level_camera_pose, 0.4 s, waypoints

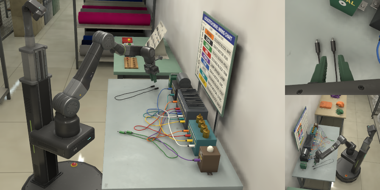R 120 842 2007, 23 96 17, 60 0 -80, 22. Base. Camera 921, 2 43 90, 100 -5 0
R530711752523596517560500420022 B500500500

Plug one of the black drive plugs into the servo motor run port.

R528714763524595518561500421022
